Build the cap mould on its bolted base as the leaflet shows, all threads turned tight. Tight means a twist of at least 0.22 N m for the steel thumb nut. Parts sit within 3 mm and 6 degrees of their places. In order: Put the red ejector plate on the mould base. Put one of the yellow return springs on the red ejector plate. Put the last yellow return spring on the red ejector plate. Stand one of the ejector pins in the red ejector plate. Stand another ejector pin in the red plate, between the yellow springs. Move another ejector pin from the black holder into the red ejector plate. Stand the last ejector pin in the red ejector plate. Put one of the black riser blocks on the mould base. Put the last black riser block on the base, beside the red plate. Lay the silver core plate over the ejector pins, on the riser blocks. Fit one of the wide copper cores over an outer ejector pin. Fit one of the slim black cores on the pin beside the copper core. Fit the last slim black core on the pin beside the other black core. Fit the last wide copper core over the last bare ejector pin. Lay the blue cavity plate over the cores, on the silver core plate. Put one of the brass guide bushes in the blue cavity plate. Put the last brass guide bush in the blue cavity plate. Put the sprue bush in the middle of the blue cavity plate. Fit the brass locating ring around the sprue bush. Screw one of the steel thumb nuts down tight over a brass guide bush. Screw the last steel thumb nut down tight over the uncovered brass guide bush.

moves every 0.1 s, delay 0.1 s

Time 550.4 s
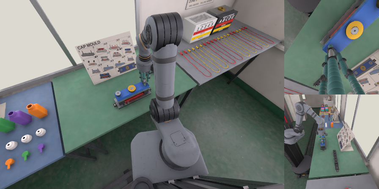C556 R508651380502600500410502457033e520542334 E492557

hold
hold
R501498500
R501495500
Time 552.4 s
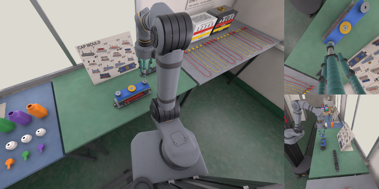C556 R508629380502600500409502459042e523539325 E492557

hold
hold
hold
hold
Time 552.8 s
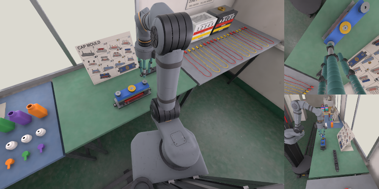C556 R508629380502600500409502459042e523539325 E492557

done
